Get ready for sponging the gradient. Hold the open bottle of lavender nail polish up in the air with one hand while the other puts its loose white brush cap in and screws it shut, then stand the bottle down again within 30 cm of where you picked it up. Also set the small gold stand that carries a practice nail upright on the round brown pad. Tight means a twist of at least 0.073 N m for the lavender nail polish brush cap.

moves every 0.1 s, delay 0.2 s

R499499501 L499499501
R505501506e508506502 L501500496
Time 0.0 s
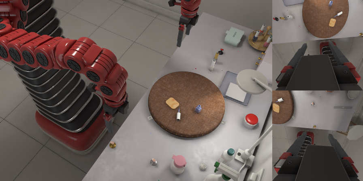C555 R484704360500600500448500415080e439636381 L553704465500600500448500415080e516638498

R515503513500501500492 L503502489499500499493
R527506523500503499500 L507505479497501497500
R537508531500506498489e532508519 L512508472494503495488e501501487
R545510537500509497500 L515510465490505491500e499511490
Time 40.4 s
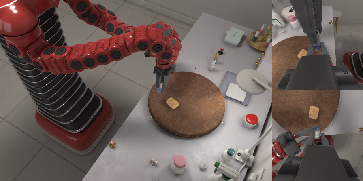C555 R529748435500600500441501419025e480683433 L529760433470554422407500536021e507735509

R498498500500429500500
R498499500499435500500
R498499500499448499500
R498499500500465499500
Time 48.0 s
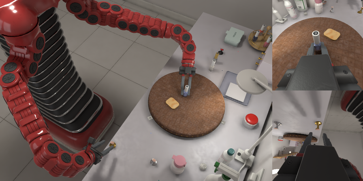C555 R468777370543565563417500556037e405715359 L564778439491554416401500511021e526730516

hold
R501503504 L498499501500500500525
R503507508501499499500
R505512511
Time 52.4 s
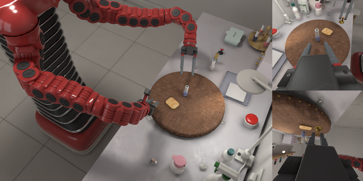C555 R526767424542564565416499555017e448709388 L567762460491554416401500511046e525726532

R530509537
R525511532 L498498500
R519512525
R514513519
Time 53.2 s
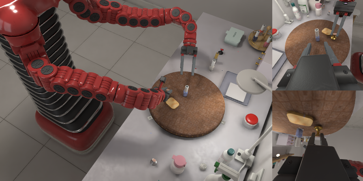C555 R543774445542564564417500555017e466714404 L567762460491554416401500511046e525726532

R498500500
hold
hold
hold
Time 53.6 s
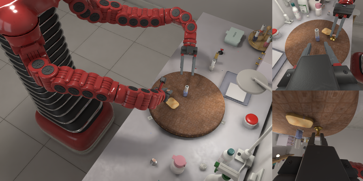C555 R543775445543564564417500555017e466715405 L567762460491554416401500511046e525726532

hold
R499499500500500500520
hold
hold
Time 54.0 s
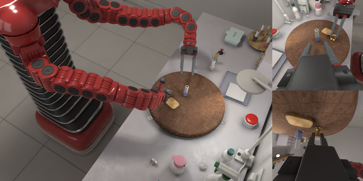C555 R543775445543564564417500555017e466715405 L567762460491554416401500511046e525726532

hold
hold
hold
R498498499
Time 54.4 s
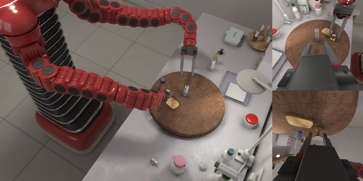C555 R543775445543564564417500555037e466715405 L567762460491554416401500511046e525726532

R496495496
R493490492
R489484485
R485478479
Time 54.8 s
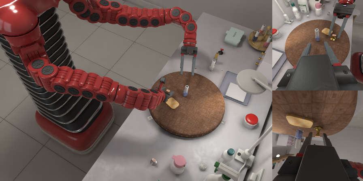C555 R543775445543564564417500555037e466715404 L567762460491554416401500511046e525726532

R482473474
R480470472
R481472474e482492480 Le501497499
R484477478e485501482 Le501498499
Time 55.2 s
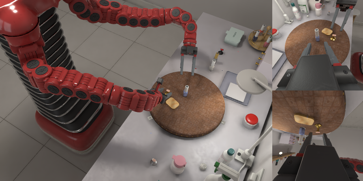C555 R538768438543564564417501556037e462710400 L567762460491554416401500511046e525726532

R490485486e491504488
R494493493e497505493
hold
hold
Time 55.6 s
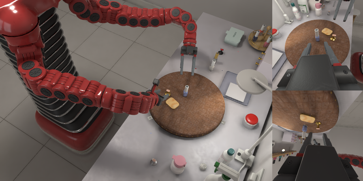C555 R534761431543564563417501556037e455708394 L566762460491554416401500511046e525726532

hold
hold
hold
hold
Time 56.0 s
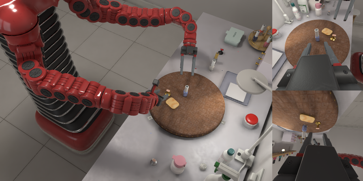C555 R534761431543564564417500556037e455708394 L566762460491554416401500511046e525726532

hold
R498498499
hold
hold
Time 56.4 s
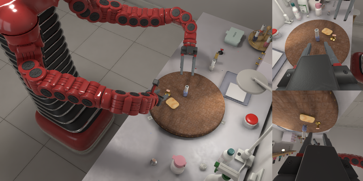C555 R534761431543564564417500555037e455708394 L566762460491554416401500511046e525726532

hold
hold
hold
hold
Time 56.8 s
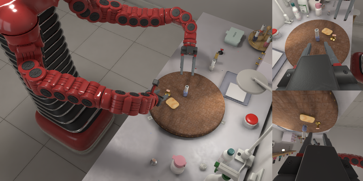C555 R533761431543564564417500555037e455708394 L567762460491554416401500511046e525726532

hold
hold
hold
hold
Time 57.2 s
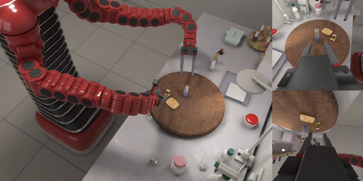C555 R533761431543564564417500555037e455708394 L567762460491554416401500511046e525726532

hold
hold
hold
hold
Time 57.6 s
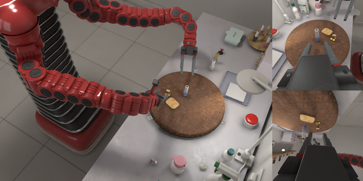C555 R533761431543564564417500555037e455708394 L567762460491554416401500511046e525726532

hold
hold
hold
hold
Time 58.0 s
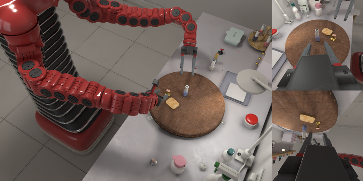C555 R533761431543564564417500555037e455708394 L567762460491554416401500511046e525726532

done
